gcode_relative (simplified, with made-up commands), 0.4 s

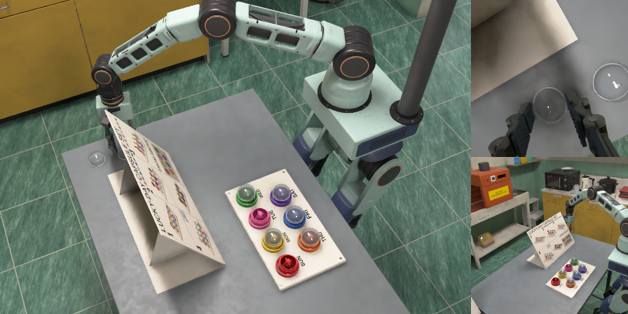R 620 -249 831, 3 13 -99, 97 -26 -1, 44. Base. Camera 786 894 2160, -27 -57 -78, -90 43 0

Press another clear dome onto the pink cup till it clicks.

G91 G1 X-2.1 Y-0.2 Z22.7 A0.0 B0.0 C0.0 S34.9
